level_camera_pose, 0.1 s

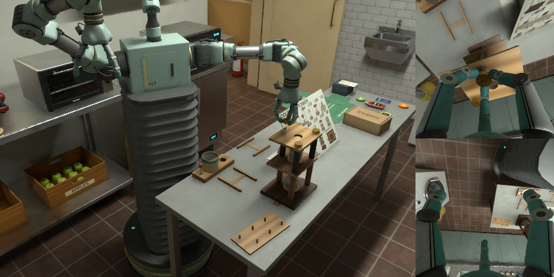R -355 394 1129, 0 100 0, 92 0 38, 142, tips 0 -82 147, 71 41 147, -71 41 147. L 316 665 1274, -1 100 1, 58 0 82, 22, tips 0 17 146, 17 -11 145, -18 -11 146. Base. Camera 1001, 0 51 86, 100 1 0
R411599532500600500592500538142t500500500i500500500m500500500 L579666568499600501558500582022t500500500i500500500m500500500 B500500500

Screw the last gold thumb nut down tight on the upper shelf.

L579668568499600500554500584007t500473483i468519475m533520475
